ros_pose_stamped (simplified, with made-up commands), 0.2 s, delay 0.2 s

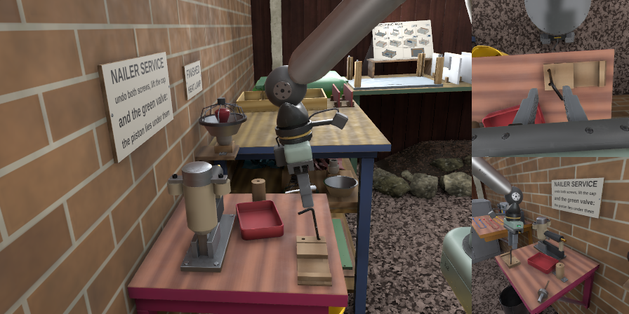R 402 -66 115, -17 0 -99, -3 100 1, 35. Camera 429 643 441, 15 -94 -32, -99 -13 -6
pose: {position: {x: 0.4022, y: -0.0656, z: 0.1151}, orientation: {x: 0.013, y: -0.996, z: -0.002, w: 0.083}}
gripper: {position: 0.0354}

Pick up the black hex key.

pose: {position: {x: 0.4008, y: -0.0576, z: 0.1142}, orientation: {x: 0.211, y: -0.974, z: 0.015, w: 0.081}}
